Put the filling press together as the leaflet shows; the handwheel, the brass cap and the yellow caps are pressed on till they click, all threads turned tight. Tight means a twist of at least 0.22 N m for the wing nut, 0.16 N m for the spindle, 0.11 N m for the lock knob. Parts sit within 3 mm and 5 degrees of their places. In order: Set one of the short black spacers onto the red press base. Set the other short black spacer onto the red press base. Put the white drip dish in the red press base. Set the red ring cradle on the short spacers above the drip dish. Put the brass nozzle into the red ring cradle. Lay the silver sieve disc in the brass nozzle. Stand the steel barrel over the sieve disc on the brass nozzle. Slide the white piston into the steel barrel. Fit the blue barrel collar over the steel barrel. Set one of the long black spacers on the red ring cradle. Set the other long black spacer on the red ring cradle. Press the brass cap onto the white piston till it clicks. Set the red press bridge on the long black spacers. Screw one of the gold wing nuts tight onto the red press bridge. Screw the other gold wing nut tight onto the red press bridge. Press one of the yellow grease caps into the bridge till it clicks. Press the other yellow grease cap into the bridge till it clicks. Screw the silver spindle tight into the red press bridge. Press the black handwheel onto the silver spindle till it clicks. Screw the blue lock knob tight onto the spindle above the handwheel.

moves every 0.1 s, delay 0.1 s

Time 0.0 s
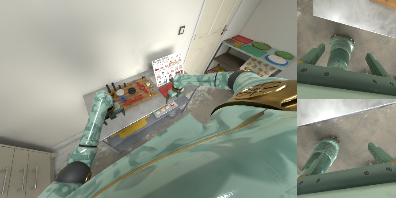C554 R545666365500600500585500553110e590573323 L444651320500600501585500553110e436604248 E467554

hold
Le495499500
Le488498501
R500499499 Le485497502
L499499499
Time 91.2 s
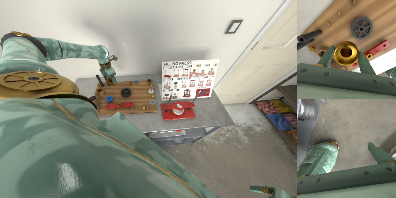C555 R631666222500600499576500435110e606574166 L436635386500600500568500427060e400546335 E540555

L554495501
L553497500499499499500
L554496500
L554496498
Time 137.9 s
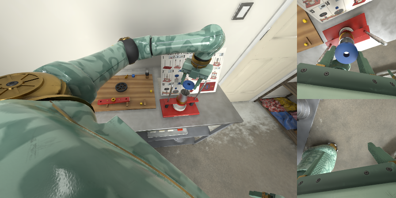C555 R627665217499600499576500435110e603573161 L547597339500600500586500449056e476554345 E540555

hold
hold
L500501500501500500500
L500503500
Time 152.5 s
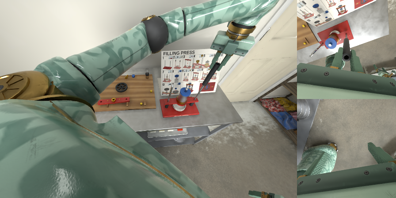C555 R628666217499600499576500435110e603573161 L569573341500600500587500450020e499536334 E540555

L500500500
hold
hold
L499509500
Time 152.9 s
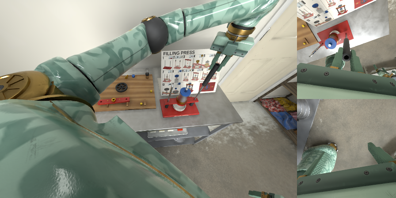C555 R628666217499600499576500435110e603573162 L569573341500600500587500450020e499536334 E540555

L499521500
L499532500e499525502
L500538500
L500540500
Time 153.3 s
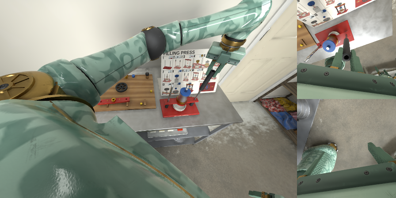C555 R628666217499600499576500435110e603573161 L569586341500600500587500450020e498545334 E540555

L499539500
L499537500
L499531501
L499522501
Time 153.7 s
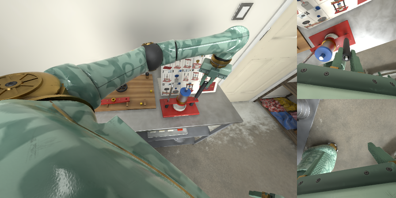C555 R628666217499600499576500435110e603573161 L569603341500600500586500450020e497555333 E540555

L499513501
L499506501
hold
hold
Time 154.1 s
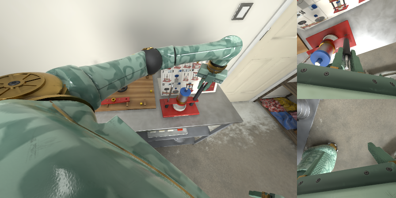C555 R628666217499600499576500435110e603573161 L569606341500600500587500450020e497557333 E540555

L500500500
hold
hold
hold
L499500500500500500520
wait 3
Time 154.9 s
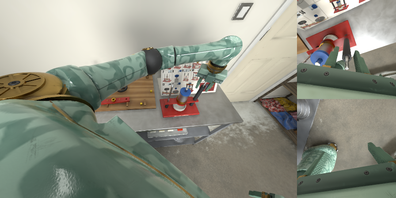C555 R628666217499600499576500435110e603573161 L569606341500600500587500450040e497557333 E540555

hold
hold
L500499500
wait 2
L499491500
L499481501
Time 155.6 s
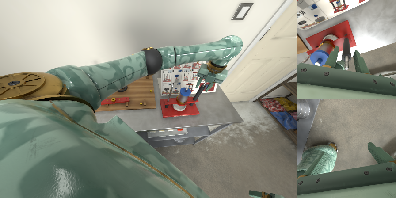C555 R628666217499600499576500435110e603573161 L569603341500600500587500450040e496556333 E540555

L499472500
L500465500
L500462500
L500464499
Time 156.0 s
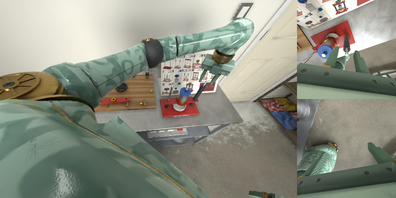C555 R628666217499600499576500435110e603573161 L569588341501600500587500450040e497548334 E540555

L499471499
L499481499
L500490500
hold
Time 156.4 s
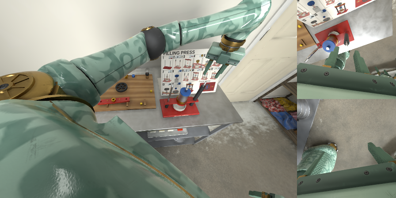C555 R628666217499600499576500435110e603573161 L569581341500600500587500450040e498542334 E540555

hold
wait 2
B499501500
B494506500
B485514501
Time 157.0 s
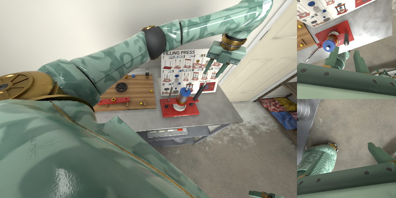C555 R627666217499600499576500435110e602573161 L569581341500600500587500450040e497542334 E540555

B477522502
B473526502
B475525502
B482517501
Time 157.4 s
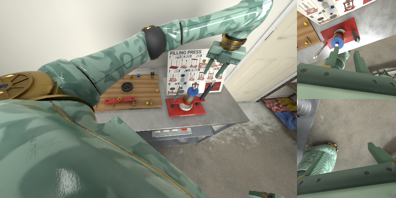C555 R628665217499600499576500435110e602573161 L569581341500600500587500450040e497542334 E540555

L503501500500501501500 B492507501
hold
hold
hold
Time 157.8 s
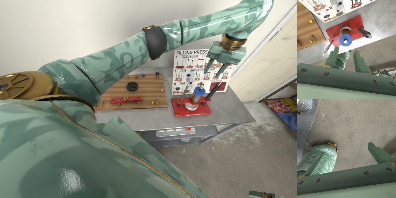C555 R627666217499600499576500435110e603573161 L569581341499600500586500449040e498541334 E540555

hold
hold
hold
L489502504500500500504
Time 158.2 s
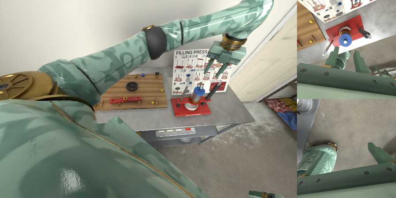C555 R628666217499600499576500435110e603573161 L569581341500600500586500449040e498541334 E540555

L476503509
L463505515
L455507518
L451508519
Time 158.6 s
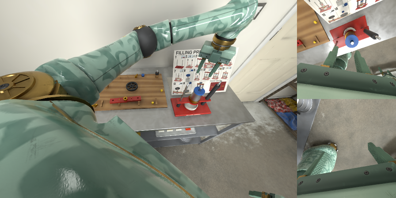C555 R628666217499600499576500435110e603573161 L557583346500600500586500449044e483544343 E540555

L450508519500501500500e451511518
L449508520e451511514
L449508520e452509510
L449508520e452507506
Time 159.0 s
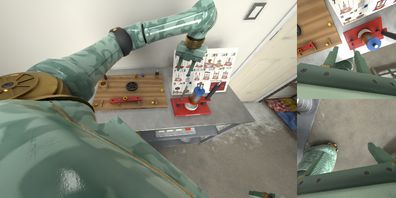C555 R628666217499600499576500435110e603573161 L535587355501600501586500448044e462549350 E540555

L449508520e453507503
L449508520
L448509520
L449508520500501501500
